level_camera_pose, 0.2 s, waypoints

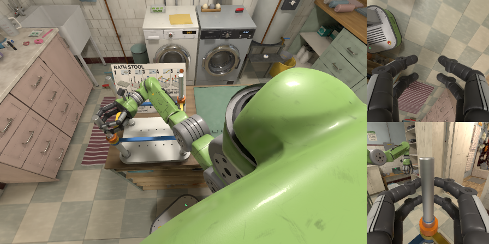R -297 476 289, -61 1 -79, -79 0 61, 15, tips 18 -15 146, 18 15 145, -18 15 146, -18 -16 145. L -529 637 -349, 0 100 0, -90 0 -43, 34, tips 18 25 146, 18 -25 146, -18 -25 147, -18 25 147. Base. Head -40 57. Camera 798, 0 84 54, 100 0 0
R426619322439501421421500561015t500500500i500500500m500500500r500500500 L368659163500600500410500457034t500500500i500500500m500500500r500500500 B500500500 E500500

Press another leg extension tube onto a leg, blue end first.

R426620322439501421421500561000t500505498i500492497m500491497r500508497 L368659163500600500410500457035
